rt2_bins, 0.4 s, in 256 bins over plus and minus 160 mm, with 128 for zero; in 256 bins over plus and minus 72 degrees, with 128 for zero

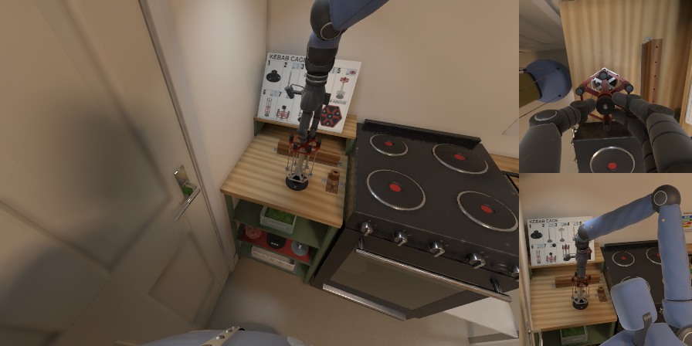R 740 -68 252, 0 -1 -100, 94 -33 0, 25, tips 0 -27 176, 15 20 178, -15 22 178. Base. Camera 137 8 655, 69 10 -71, 15 -99 0

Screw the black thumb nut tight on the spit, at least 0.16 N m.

0 128 130 127 128 128 73 231 128 135 126 128 125 127 128 122 126 128 128 128
